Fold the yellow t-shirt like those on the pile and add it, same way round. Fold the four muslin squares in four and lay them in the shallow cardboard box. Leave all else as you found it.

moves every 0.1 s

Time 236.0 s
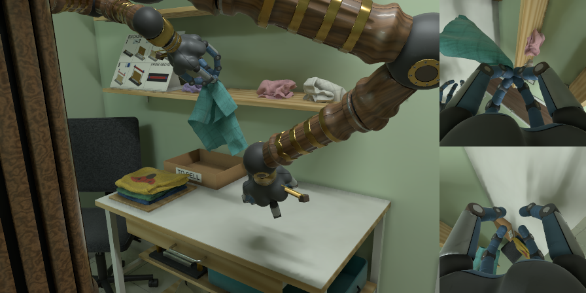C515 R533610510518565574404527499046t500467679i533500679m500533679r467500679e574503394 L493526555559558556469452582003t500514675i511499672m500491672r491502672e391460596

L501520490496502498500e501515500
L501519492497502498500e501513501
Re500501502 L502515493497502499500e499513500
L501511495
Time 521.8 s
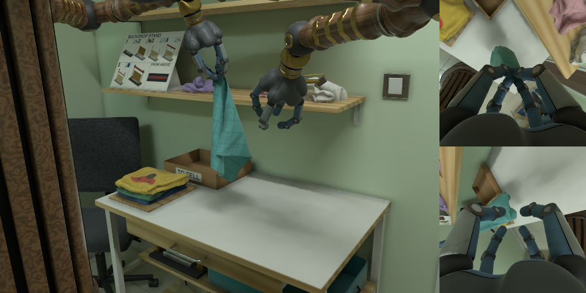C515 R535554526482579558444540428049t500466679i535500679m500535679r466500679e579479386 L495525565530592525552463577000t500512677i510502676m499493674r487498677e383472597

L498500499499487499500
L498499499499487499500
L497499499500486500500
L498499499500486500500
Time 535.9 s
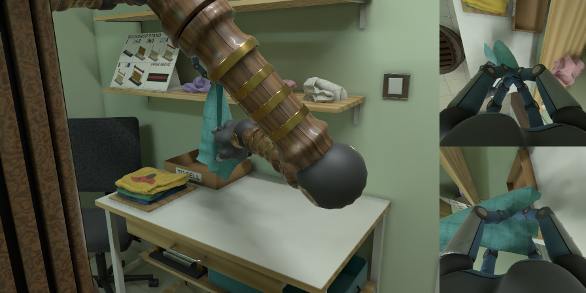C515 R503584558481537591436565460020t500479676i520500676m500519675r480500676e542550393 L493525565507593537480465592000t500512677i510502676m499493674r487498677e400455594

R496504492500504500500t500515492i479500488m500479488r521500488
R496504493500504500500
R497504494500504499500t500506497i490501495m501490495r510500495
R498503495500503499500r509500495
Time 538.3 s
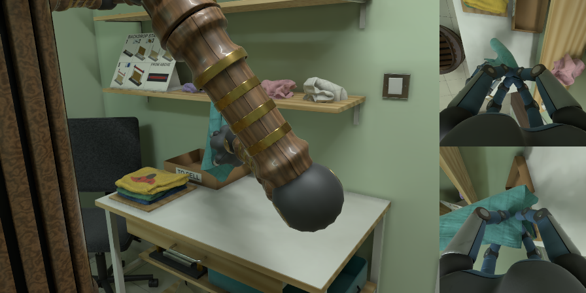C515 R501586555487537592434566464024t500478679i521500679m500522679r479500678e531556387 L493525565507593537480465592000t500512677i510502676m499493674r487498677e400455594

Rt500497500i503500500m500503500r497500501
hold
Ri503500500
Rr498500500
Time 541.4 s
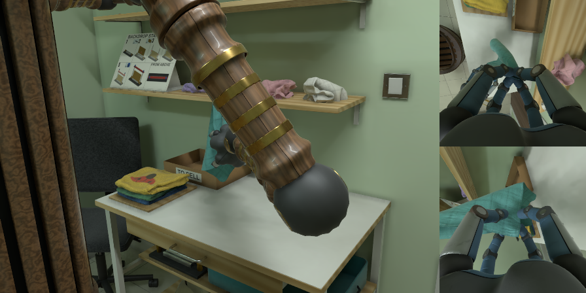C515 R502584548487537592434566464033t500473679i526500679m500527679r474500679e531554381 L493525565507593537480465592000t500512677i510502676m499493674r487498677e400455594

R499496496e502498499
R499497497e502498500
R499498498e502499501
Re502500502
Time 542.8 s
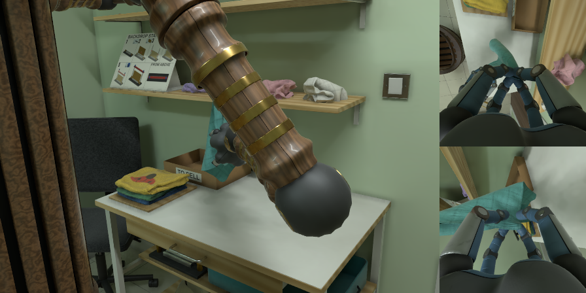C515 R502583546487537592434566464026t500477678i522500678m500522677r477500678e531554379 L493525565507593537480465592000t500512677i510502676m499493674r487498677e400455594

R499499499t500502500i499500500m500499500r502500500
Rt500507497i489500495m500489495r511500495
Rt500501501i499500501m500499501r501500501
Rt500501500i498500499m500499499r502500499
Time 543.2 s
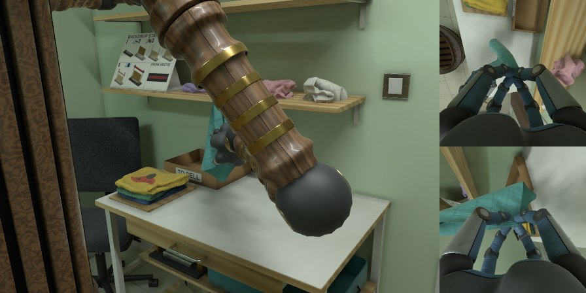C515 R502583546487537592434566464019t500480678i518500677m500518677r481500677e531554379 L493525565507593537480465592000t500512677i510502676m499493674r487498677e400455594

Rt500507496i490500494m500490494r511500494
Rt500501500i499500500m501500500r501500500
Rt500505498i493500497m500493497r507500497
Rt500506497i490500495m500490495r509500495
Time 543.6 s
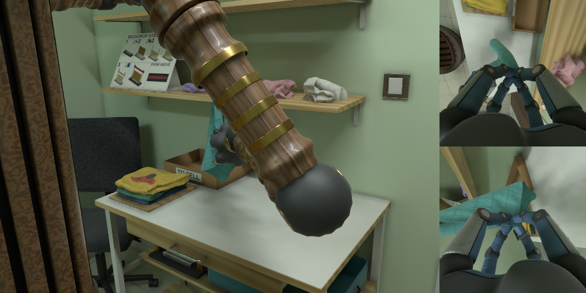C515 R502583546487537592434566464009t500484676i513500675m500514674r487500674e531554379 L493525565507593537480465592000t500512677i510502676m499493674r487498677e400455594

Rt500497503i505500504m500505504r495500504
Rt500496502i505501503m501505503r495500503
Rt500505497i493501496m501493496r507500496
Rt500516491i479500487m500479487r521500487
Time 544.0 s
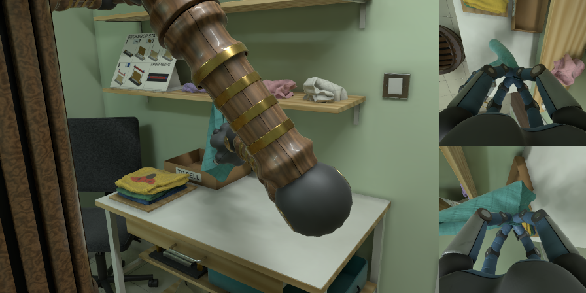C515 R502583546487537592434566464007t500486675i512499675m499512674r488500675e531554379 L493525565507593537480465592000t500512677i510502676m499493674r487498677e400455594

Rt500498502i504500503m500504503r496500503
Rt500497502i502501502m501503502r498499502
Rt500505498i493502496m501493496r508499496
Rt500511494i484501490m500484490r516500490
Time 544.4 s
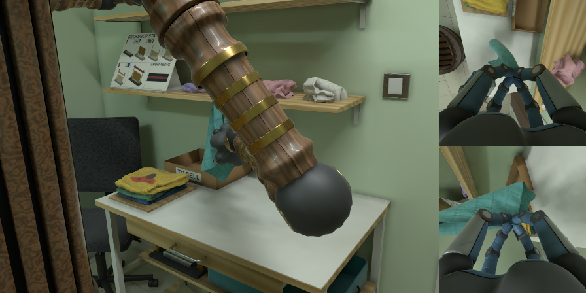C515 R502583546487537592434566464006t500486676i511499675m499512675r488500675e531554379 L493525565507593537480465592000t500512677i510502676m499493674r487498677e400455594

Rt500512493i482501489m501482489r518500488
Rt500517489i476501483m501475483r525499482
hold
Ri476502483r526500482
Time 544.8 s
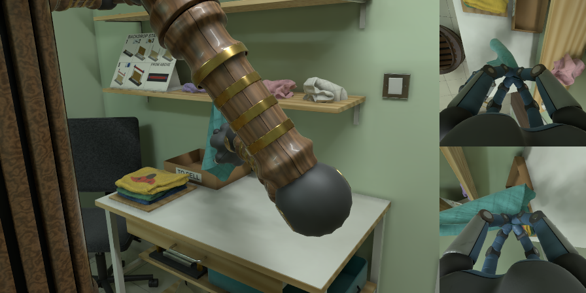C515 R502583546487537592434566464003t500487676i509498674m499510674r489500675e531554379 L493525565507593537480465592000t500512677i510502676m499493674r487498677e400455594

Rt500517489
Rr526500481
Ri476502482
hold
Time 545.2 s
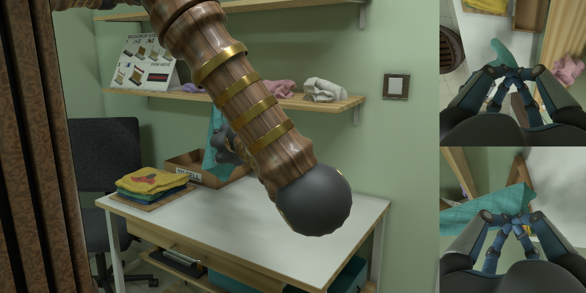C515 R502583546487537592434566464003t500487676i509498674m498510674r490500675e531554379 L493525565507593537480465592000t500512677i510502676m499493674r487498677e400455594

hold
hold
hold
hold
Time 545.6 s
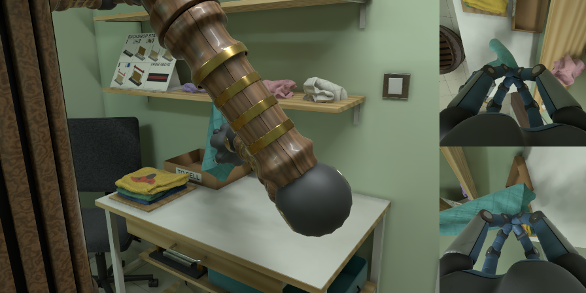C515 R502583546487537592434566464003t500487676i509498674m498510674r490500675e531554379 L493525565507593537480465592000t500512677i510502676m499493674r487498677e400455594

hold
hold
hold
hold
R501498497498500500500 L497500500499503500500
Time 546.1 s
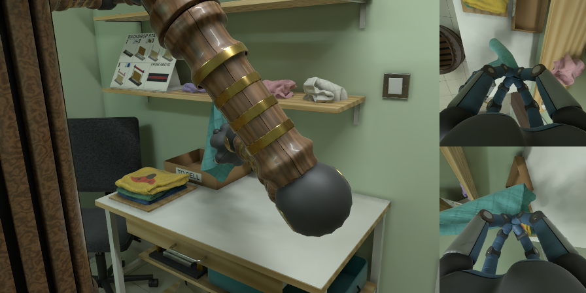C515 R502583546487537592434566464003t500487676i509498674m498510674r490500675e531554379 L493525565507593537480465592000t500512677i510502676m499493674r487498677e400455594

R503497495496499499500 L495501500499506500500
R505495494495497498500 L493502501498509501500
R506494492493496497500 L492504501498511501500
R506494492492496497500 L492505502498512501500
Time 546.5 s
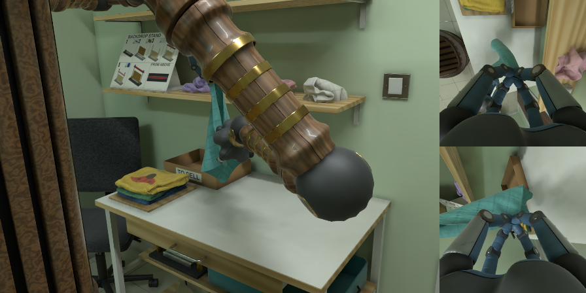C515 R504581543485545588437564457003t500487676i509498674m498510674r490500675e540547380 L491527566511594533493467594000t500512677i510502676m499493674r487498677e395456596

R506493492493496498500 L492505502497513502500
R506493492493496498500 L491505501497513502500
R507494492492496497500 L491505500498512501500
R506493492492496497500 L491506500498512502500
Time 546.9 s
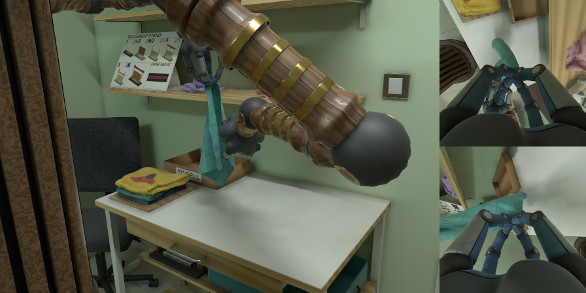C515 R508579540482555581442561446003t500487676i509498674m499510674r490500675e554535384 L488529566514595527513471595000t500512677i510502676m499493674r487498677e387458597

R505493492493495497500 L491507501497513502500
R505494492493495496500 L491507501498513501500
R506493493493495496500 L491507501498512501500
R505493493492495496500 L491508500498512502500
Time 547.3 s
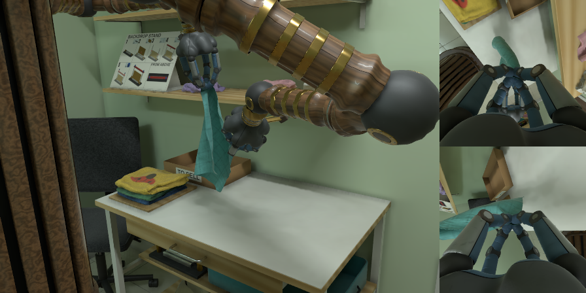C515 R511577536480565573450558435003t500487676i509498674m499510674r490500675e565520389 L485533566516596521532475591000t500512677i510503676m500493674r487498677e380461598

R505493493492495496500e520469517 L491509500499513502500
R505494493493495496500e517470516 L491509500499513502500
R505494493493495495500e518468517 L491509500498512502500
R504494493493495495500e517467518 L490510499498512501500
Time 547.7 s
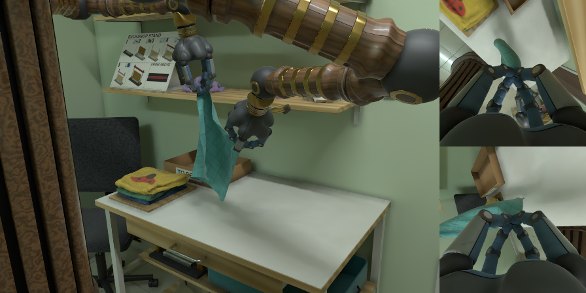C515 R514574533480574564459553426003t500487676i509498674m499510674r490500675e573507395 L482537566516597516550478584000t500512677i510503676m500493674r487498677e375463598

R504494493493496496500 L491511499499513501500
R504493494493496496500 L491511500499513502500
R504494494493495496500m501476483 L491511499498512502500
R504494494492495495500 L491512499499512502500
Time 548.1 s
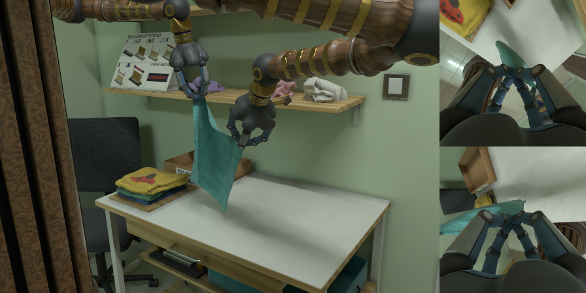C515 R516572530481582555467547418003t500487676i509498674m499510674r490500675e578493402 L478543566516598510566482573000t500512677i510503676m500493674r487498677e370465598

R504494494492495495500 L491512499499513501500
R503494494492494495500 L492512498499513501500
R502493495492494494500 L491513498500513501500
R502493495491494494500 L492514499500513501500
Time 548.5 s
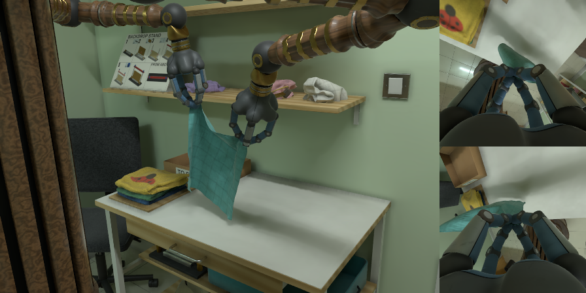C515 R518570527484589543478539411003t500487676i509498674m499510674r490500675e582480411 L475549565516599506580484558000t500512677i510503676m500493674r487498677e367468597

R502493495491494494500 L492514498500512501500
R502494495491494494500 L492515498500512501500
R502495495491494494500 L492517497500513501500
R502497495491494494500 L492518496500513501500
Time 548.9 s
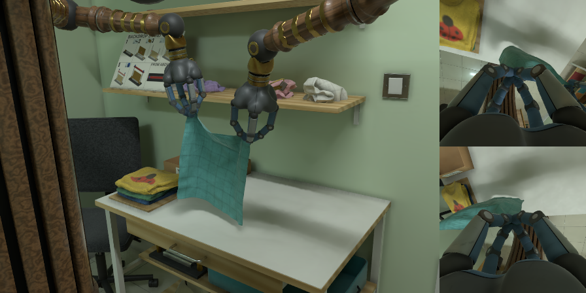C515 R520568525489595529490528405003t500487676i509498674m499510674r490500675e582468422 L472556565515599503590485541000t500512677i510503676m500493674r487498677e364471597

R502498495491494494500 L492519497500512501500
R501499495492494495500 L493519497500510500500
R501499496493494496500 L494518496501509500500
R500499497494496497500 L495514496501507500500
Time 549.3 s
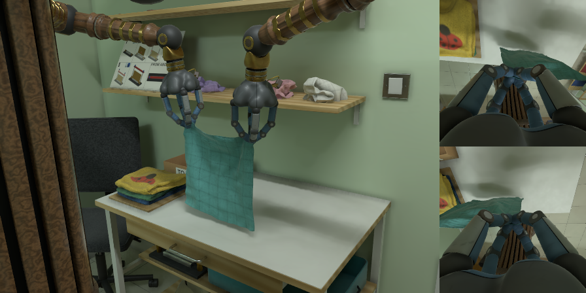C515 R521568523495598517501517401003t500487676i509498674m499510674r490500675e581461431 L469565563514599501596486526000t500512677i510503676m500493674r487498677e363474597

R500499498496497497500 L497510497500504500500
L498504498500502500500
hold
L499499499
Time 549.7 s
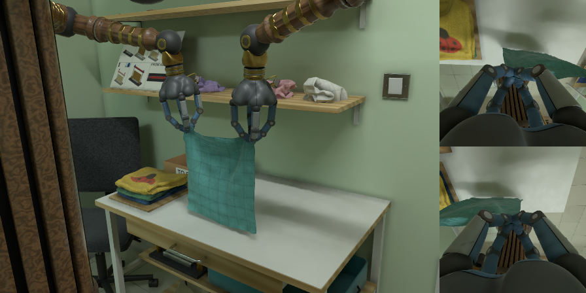C515 R521568522497599513504514401003t500487676i509498674m499510674r490500675e580459434 L468568563514599500597486521000t500512677i510503676m500493674r487498677e362476597

hold
hold
hold
hold
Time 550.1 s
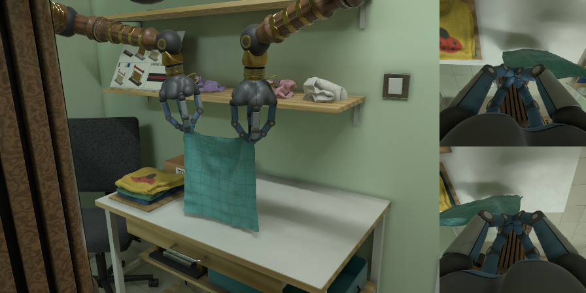C515 R521568522497599513504514401003t500487676i509498674m499510674r490500675e580459434 L468568563514599500597486522000t500512677i510503676m500493674r487498677e362476597

hold
hold
hold
hold
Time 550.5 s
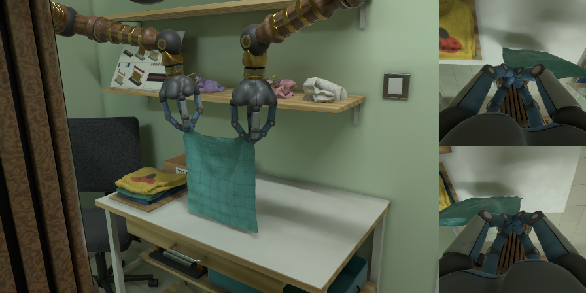C515 R521568522497599513504514401003t500487676i509498674m499510674r490500675e580459434 L468568563514599500597486522000t500512677i510503676m500493674r487498677e362476597

hold
hold
hold
hold
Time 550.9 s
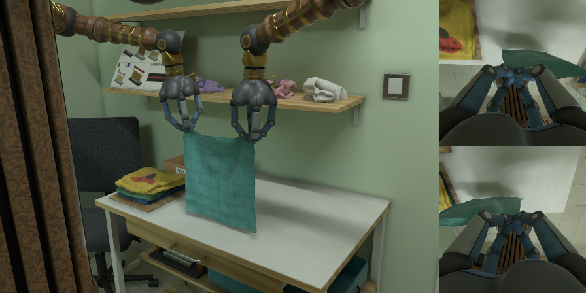C515 R521568522497599513504514401003t500487676i509498674m499510674r490500675e580459434 L468568563514599500597486522000t500512677i510503676m500493674r487498677e362476597

hold
hold
hold
hold
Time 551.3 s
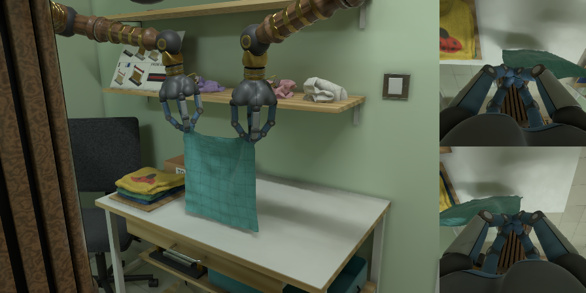C515 R521568522497599513504514401003t500487676i509498674m499510674r490500675e580459434 L468568563514599500597486522000t500512677i510503676m500493674r487498677e362476597

hold
hold
hold
hold
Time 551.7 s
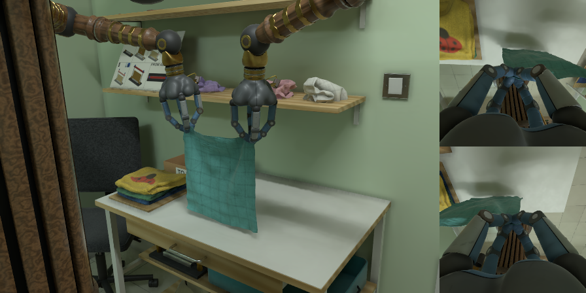C515 R521568522497599513504514401003t500487676i509498674m499510674r490500675e580459434 L468568563514599500597486522000t500512677i510503676m500493674r487498677e362476597

hold
hold
hold
hold
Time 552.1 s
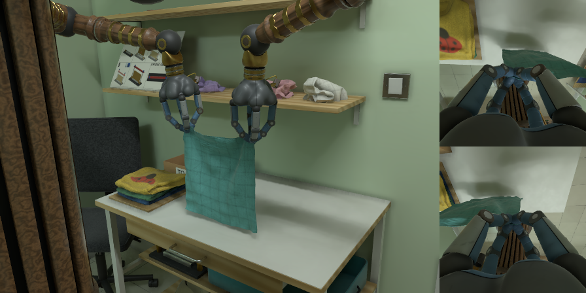C515 R521568522497599513504514401003t500487676i509498674m499510674r490500675e580459434 L468568563514599500597486522000t500512677i510503676m500493674r487498677e362476597

hold
hold
hold
hold
hold
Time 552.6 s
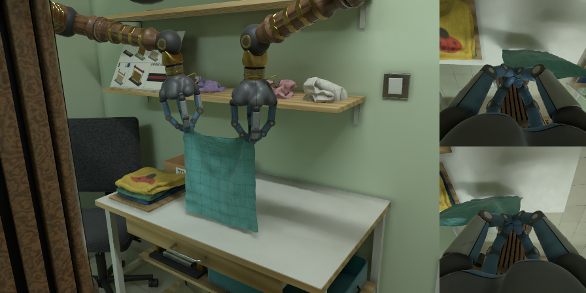C515 R521568522497599513504514401003t500487676i509498674m499510674r490500675e580459434 L468568563514599500597486522000t500512677i510503676m500493674r487498677e362476597

hold
hold
hold
hold
hold
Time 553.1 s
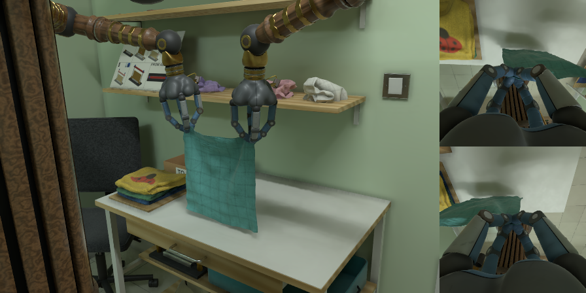C515 R521568522497599513504514401003t500487676i509498674m499510674r490500675e580459434 L468568563514599500597486522000t500512677i510503676m500493674r487498677e362476597

R501505498499500500500 L499505500
R502512498 L499512502500500501500
R504518501499500501500 L501518504
R507521505 L504520506
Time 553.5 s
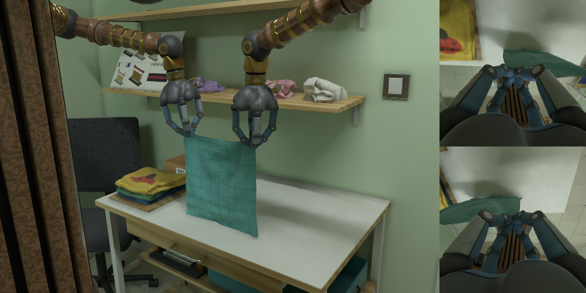C515 R522573522496599512504512401003t500487676i509498675m499510674r490500675e580462435 L468573564513599500597487522000t500512677i510503676m500493674r487498677e363478596

R508522508 L507521509
R509520512501500499500 L509520512
R510518514502499498500e498511510 L511518514502500498500
R511517514503499498500e498511508 L511517514503500497500
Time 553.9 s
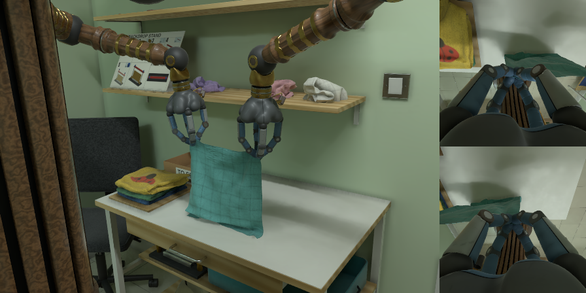C515 R527582528497599513504513401003t500487676i509498675m499510674r490500675e579469438 L473582570514599501597487522000t500512677i510503676m500493674r487498677e366483596

R512515514505500497500e498511506 L511516514504500496500
R512515514506500496500e498513505 L511515515504501495500
R512515514506499496500 L512514515505501495500
R512514515506499497500 L512514516505501495500
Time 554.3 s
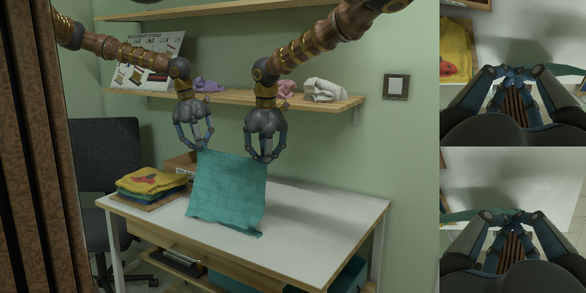C515 R532590535501598520506520402003t500487676i509498675m499510674r490500675e579474440 L478589577519598506596480520000t500512677i510503676m500493674r487498677e368488595

R513514516506499497500 L512514515505501494500
R513514515507499496500 L513514515505501494500
R512515515507499495500 L512514515506501494500
R512515514508499495500 L511515515507501494500
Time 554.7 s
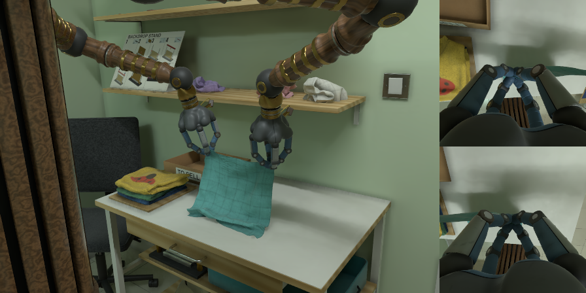C515 R538596543506596529509528404003t500488676i509498675m499510674r490500675e578480441 L484596585527595513594471516000t500512677i510503676m500493674r487498677e368493594

R511515514509499494500 L511516514508500493500
R511516514509500493500 L511516514508500492500
R511516514509500493500 L511516514508501492500
R512516514510499493500 L511516515509501492500
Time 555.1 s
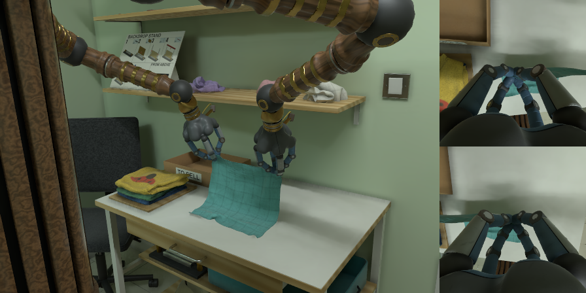C515 R544604550514590541513539409003t500488675i509498674m500511674r490501675e576490440 L490604592537590524591460511000t500512677i510503676m500493674r487498677e368502591

R512517514510499493500 L511516514509500492500
R511516513510500493500 L511516513509500493500
R509515512509500494500m500475482 L510515512508501493500
R508513510507500495500 L508513510507501494500
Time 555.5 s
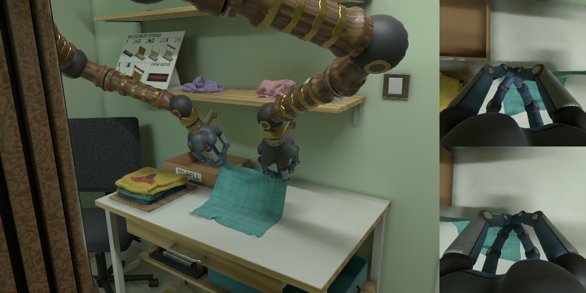C515 R549611557521582553518550415003t500488675i509498674m500511675r490501675e573502437 L495611599546582534586450504000t500512677i510503676m500493674r487498677e367512587

R506509507506500496500 L505509508506500495500
R504506504505500497500 L503506505504500496500
R502503501 L501503502
hold
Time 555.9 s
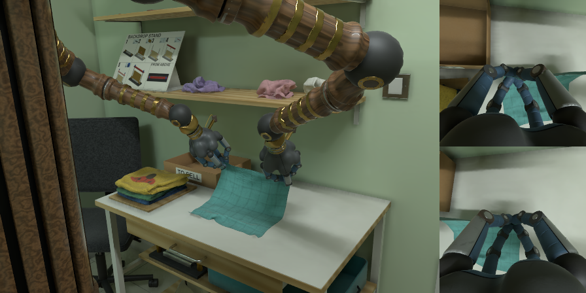C515 R552614560524578558520554418003t500488675i509499674m500511675r490501675e571508435 L497614602550578539584446501000t500512677i510503676m500493674r487498677e366518584

hold
hold
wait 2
L500498500
hold
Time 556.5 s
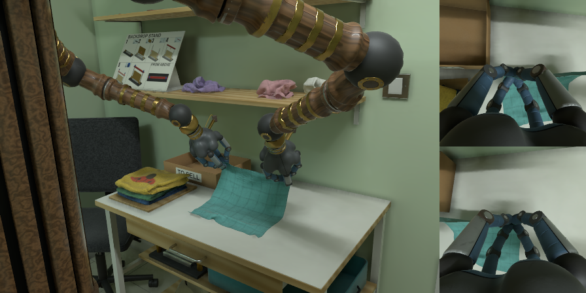C515 R552614560524578558520554419003t500488675i509499674m500511675r490501675e571509435 L497614602550577539584445501000t500512677i510503676m500493674r487498677e367518584

hold
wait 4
R496501496501500499500 L497501496499501500500
R493502492503500498500 L493502491497503499500
R490504487504500497500 L489504487495505499500e493491504
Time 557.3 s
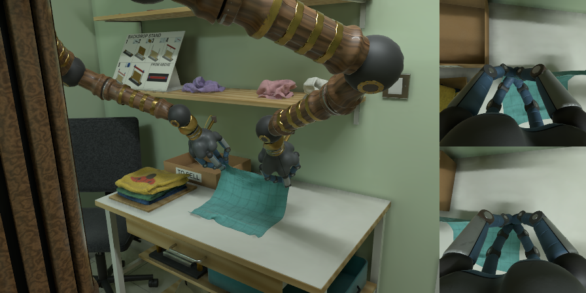C515 R550615558525576559521556420003t500488675i509499674m500511675r490501675e571511433 L496615600551578536584445501000t500512677i510503676m500493674r487498677e365518584

R488506484505500496500 L487506485493507499500
R487508484505500496500 L487508484493507499500
R488509484504500496500 L487510485494507499500
R488510484504500497500 L486512485496505498500e485508494
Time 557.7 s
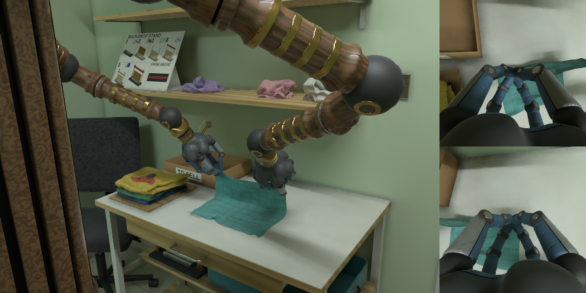C515 R545618552529571564524559423003t500488675i509499674m500511675r490501675e567520424 L491618593556580523582443497000t500512677i510503676m500493674r487498677e360514586

R488512485503501498500 L487512485498503497500e477524484
R487513485502501498500 L487513484499503496500e476530479
R488514484502500498500 L487513485499502496500e477529477
R489514484503500498500 L487514486499502496500e479528475
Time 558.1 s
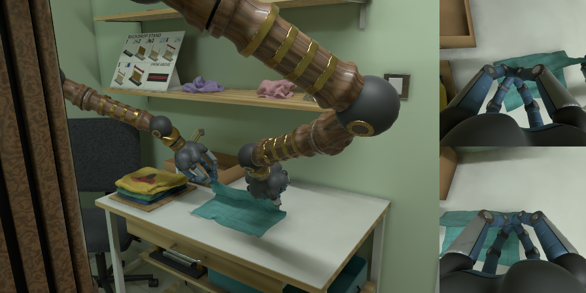C515 R540624545532567567525562425003t500488675i509499674m500511675r490501675e563528417 L486624587561577519579439495000t500512677i510503676m500493674r487498677e348526576

R489515485e487518486 L488514486500502496500e480526475
R489514485502500499500 L488515486500502497500e482525474
R488514485 L488514485500502497500e483524474
R488513485501500499500 L488513485500501497500e484522473
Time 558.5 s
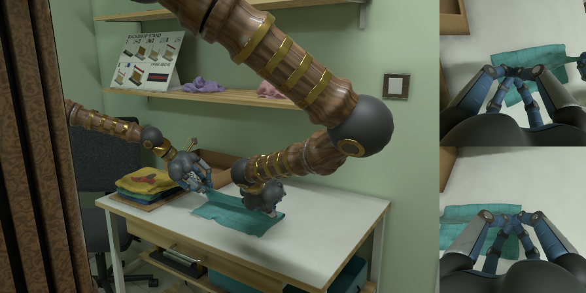C515 R536630538533565569526563427003t500488675i509499674m500511675r490501675e558535410 L481631580565574517576435493000t500512677i510503676m500493674r487498677e339537564

R488513485501501499500 L488513485500501497500e485521473
R488513485 L488514485500502497500e487519473
R488514485501500499500 L488514485e488517474
R490512487 L489511487501501498500e490514476
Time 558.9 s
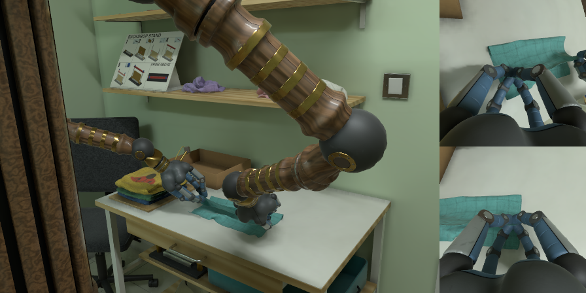C515 R531637532534564569527564428003t500488675i509499674m500511675r490501675e554540405 L476637574568571516573432491000t500512677i510503676m500493674r487498677e332546551

R491510489 L491510489501501498500e492512479
R494508491 L493508492e495509484
R496505494501500500500 L495506494500501499500e497506490
R497502496 L497502497
